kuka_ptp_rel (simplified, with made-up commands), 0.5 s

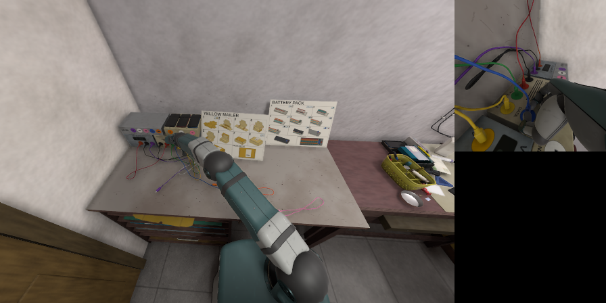R joints -40 71 47 5 -66, 723 529 89, 77 -7 -63, 5 100 -4, 2, tips 20 33 107, 19 57 107, 7 45 63. Torso joints 626. Base. Camera 18 176 757, 68 3 -74, 4 -100 0

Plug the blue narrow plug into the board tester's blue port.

PTP_REL {A1 -0.38, A2 -9.18, A3 15.36, A4 -6.40, A5 4.33}
GRIP(12.4)
SET_thumb({thumb_x -0.9, thumb_y -13.6, thumb_z 1.8})
SET_index({index_x -2.3, index_y 14.8, index_z 2.1})
SET_middle({middle_x 0.0, middle_y -1.0, middle_z 5.1})
SET_base({forward 0.1, left 0.0, turn_left -0.06})
